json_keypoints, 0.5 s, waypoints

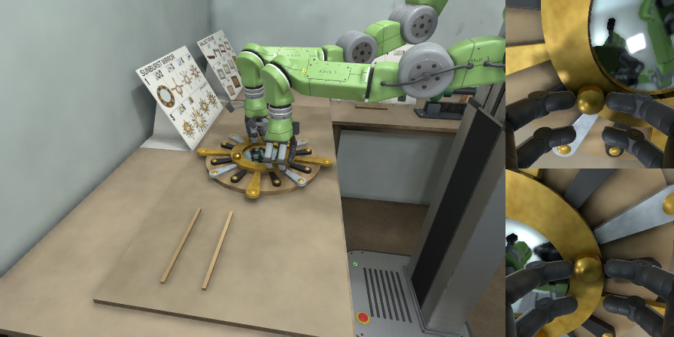R 565 -37 858, -7 -2 -100, 37 -93 0, 26, tips 19 -21 131, 18 21 131, -18 20 130, -18 -20 130. L 471 117 858, -7 2 -100, -22 -98 0, 25, tips 18 21 131, 18 -20 131, -18 -20 130, -18 20 131. Base. Camera 420 865 1304, 15 -84 -52, -98 -17 0
{"right": {"points": [572.7, -34.2, 977.4, 556.3, -15.5, 857.8, 573.5, -58.0, 857.6], "thumb": [18.7, -21.1, 131.2], "index": [18.4, 20.8, 130.9], "middle": [-18.4, 19.7, 130.2], "ring": [-18.4, -19.6, 130.0]}, "left": {"points": [478.9, 115.1, 977.2, 466.0, 95.2, 857.5, 475.8, 138.9, 857.6], "thumb": [18.3, 20.7, 130.8], "index": [18.4, -20.2, 130.8], "middle": [-18.4, -20.3, 130.4], "ring": [-18.4, 19.9, 130.6]}, "base": [0.0, 0.0, 0.000]}

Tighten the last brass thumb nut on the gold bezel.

{"right": {"points": [575.8, -38.9, 976.9, 552.6, -33.1, 857.2, 589.7, -58.3, 857.2], "thumb": [18.7, -20.1, 130.2], "index": [18.4, 20.6, 130.8], "middle": [-18.4, 20.0, 130.3], "ring": [-18.4, -19.2, 129.6]}, "left": {"points": [479.0, 108.9, 976.0, 479.1, 85.2, 856.2, 462.9, 126.8, 856.3], "thumb": [18.3, 20.5, 130.8], "index": [18.4, -20.0, 130.9], "middle": [-18.4, -19.7, 130.7], "ring": [-18.4, 19.5, 129.9]}, "base": [-0.1, -0.1, 0.000]}
